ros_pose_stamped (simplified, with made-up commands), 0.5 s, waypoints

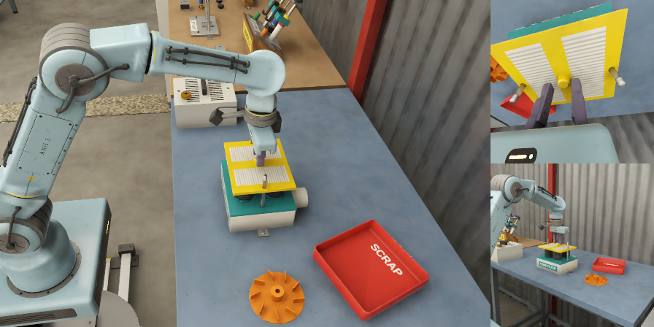R 580 55 151, -1 0 -100, 0 100 0, 29. Base. Camera 437 -581 715, 13 72 -68, 99 -15 3
pose: {position: {x: 0.5799, y: 0.0555, z: 0.1514}, orientation: {x: 0.002, y: -1.000, z: 0.000, w: 0.003}}
gripper: {position: 0.0295}
base: {forward: 0.0000, left: 0.0000, turn_left: 0.000}

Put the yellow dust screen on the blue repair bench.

pose: {position: {x: 0.5796, y: 0.0509, z: 0.1410}, orientation: {x: 0.006, y: -1.000, z: -0.002, w: 0.000}}
base: {forward: 0.0000, left: -0.0001, turn_left: 0.000}
